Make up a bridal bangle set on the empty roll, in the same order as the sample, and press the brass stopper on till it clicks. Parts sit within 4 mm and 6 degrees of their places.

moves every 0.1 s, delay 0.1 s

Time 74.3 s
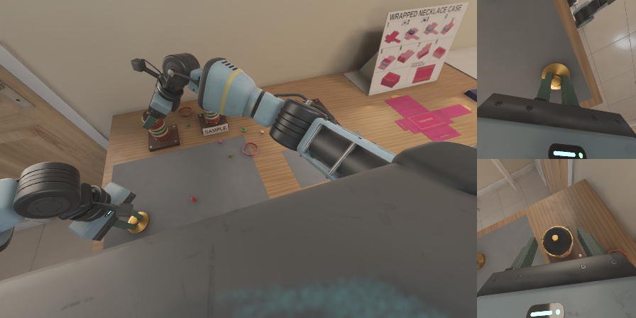C558 R427593350429571498497500600078e533564315 L429615273513599494460500408019e363544229

R536486497 L497474526500495501500
R543493491499501500500 L496475538500489501500
R546501488 L496478543500486500500e508488522
R546506485500501500500 L495481543500484500500
R546508483500502500500 L495482541501483500500
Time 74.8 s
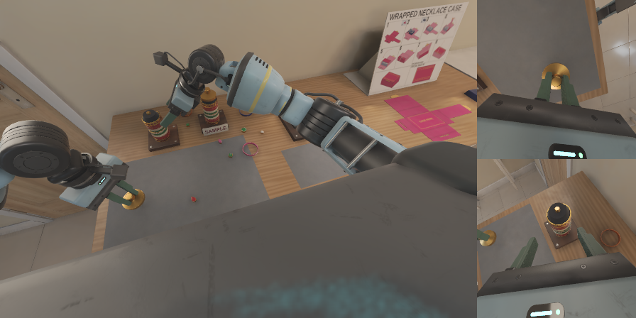C558 R446588347429571499498500600078e553568319 L427603288513599496473499404019e365539237

R546509483499502500500 L495483538501483500500
R545509484499502500500 L495484537500483500500
R545510484499502500500 L496485536500483500500
R545511484499502500500 L496485536501483501500e512490520
R544511484500502500500 L495484536501483501500e513489520
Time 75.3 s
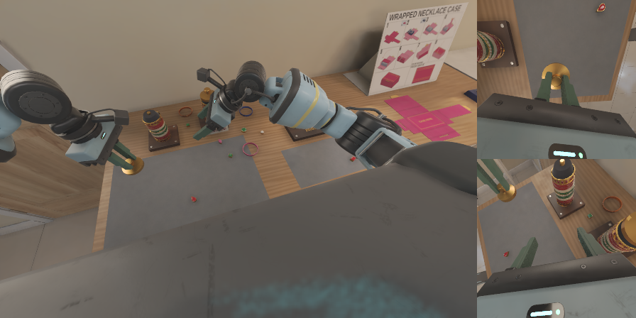C558 R472593338429571502503500600078e581575315 L424594309514599500506499400019e370536248

R538511486500502500500 L495484537500483500500e514492520
R529510489 L495484538500483500500e516493521
R517508493 L494484540501484500500e519493524
R508505497 L494483542501484501500e522492525
R503503499 L494485538501487501500e521494522
